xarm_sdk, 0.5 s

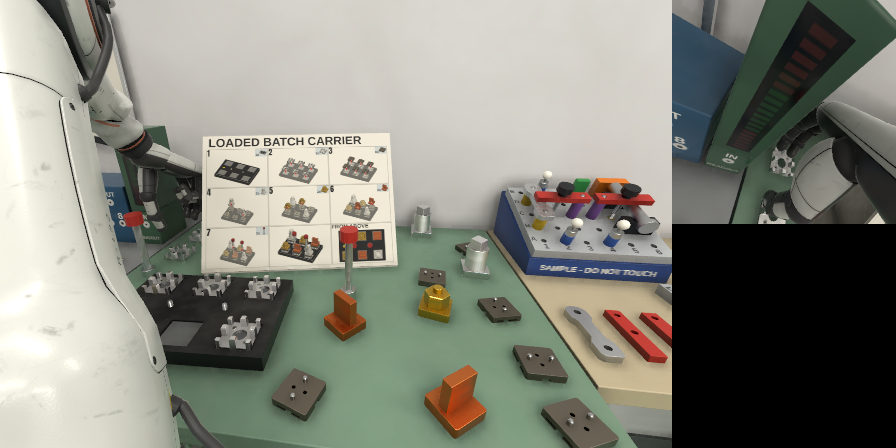R 667 373 896, -2 3 -100, 97 -24 -3, 66, tips 21 23 176, 33 110 178, 9 110 178, -14 57 94, -30 56 85. Base. Camera 18 -115 1180, 91 13 -40, 14 -99 -1
arm.set_servo_cartesian([667.4, 373.4, 895.8, -178.3, -1.3, 76.2])
arm.set_gripper_position(413)
arm.move_thumb(20.9, 22.8, 176.2)
arm.move_index(33.2, 110.2, 177.6)
arm.move_middle(9.0, 110.2, 178.0)
arm.move_ring(-13.9, 57.2, 93.9)
arm.move_little(-30.0, 55.6, 84.7)
base.move(0.0, 0.0, 0.0)

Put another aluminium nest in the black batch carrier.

arm.set_servo_cartesian([709.8, 340.7, 870.0, -180.0, 0.1, 82.4])
arm.set_gripper_position(414)
arm.move_index(33.2, 109.7, 177.7)
arm.move_middle(9.0, 110.8, 177.8)
arm.move_ring(-14.0, 57.4, 94.0)
arm.move_little(-29.9, 55.0, 84.2)
